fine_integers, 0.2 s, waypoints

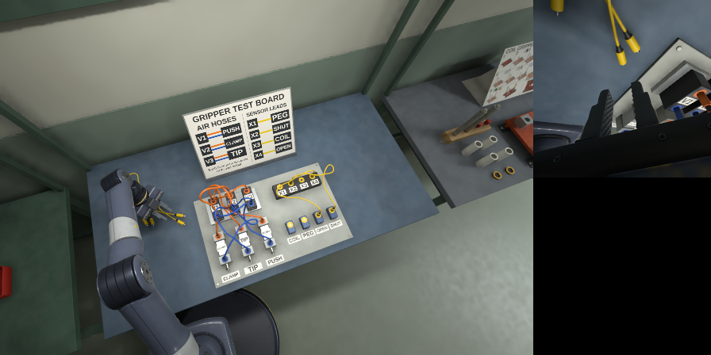R 568 -13 111, -32 -33 -89, 72 -69 -1, 25. Base. Camera 209 -250 1086, 35 -16 -92, -34 -94 3
56815,-1347,11135,26570,11388,-6537,2458,0,0,0

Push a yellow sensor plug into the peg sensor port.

56736,-1744,8244,26257,10624,-7715,2458,-7,-16,-1
